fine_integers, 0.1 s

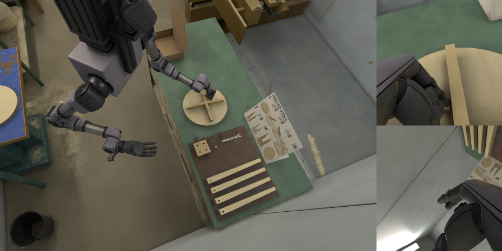R 310 -284 1374, 53 17 83, 81 18 -56, 96, tips 15 -12 123, 26 105 124, 5 106 125, -16 106 122, -40 102 103. L 449 395 912, 13 -40 -91, -51 -81 29, 0, tips 21 -44 80, 20 -45 124, 5 -43 75, -11 -40 66, -27 -38 60. Base. Camera 591 -510 2409, -12 38 -92, 91 42 5
31013,-28421,137436,-5317,3586,-12923,9600,1508,-1208,12306,2592,10543,12443,500,10634,12532,-1610,10621,12173,-3973,10205,10317,44935,39546,91209,26668,-6941,3295,0,2082,-4417,8035,2023,-4517,12384,500,-4325,7469,-1129,-3995,6620,-2708,-3782,5975,0,0,0

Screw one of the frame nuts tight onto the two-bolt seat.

30986,-28452,137431,-5324,3587,-12923,9600,1499,-1201,12307,2591,10539,12445,500,10631,12533,-1610,10615,12175,-3972,10200,10320,44587,39775,90909,26669,-6924,3254,0,2130,-4444,8076,2079,-4668,12495,500,-4335,7493,-1127,-3996,6610,-2684,-3794,5975,5,-4,-1
